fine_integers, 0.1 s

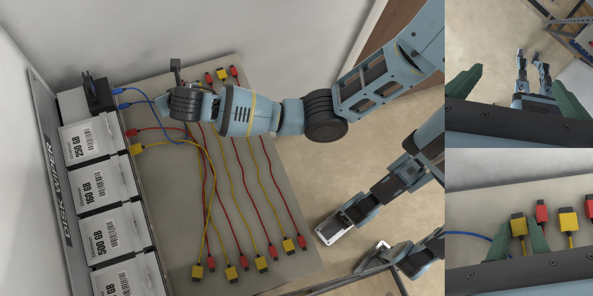R 347 -658 16, -16 -57 -81, -96 27 0, 29. L 293 199 385, 0 0 -100, 0 -100 0, 110. Camera 599 -167 1030, -23 -27 -93, -75 66 0
34701,-65767,1574,15683,-20707,5128,2904,29253,19931,38454,31378,1,1,11000

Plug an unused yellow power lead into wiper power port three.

34722,-65743,1584,15686,-20704,5124,0,29256,19928,38454,31378,-7,1,11000
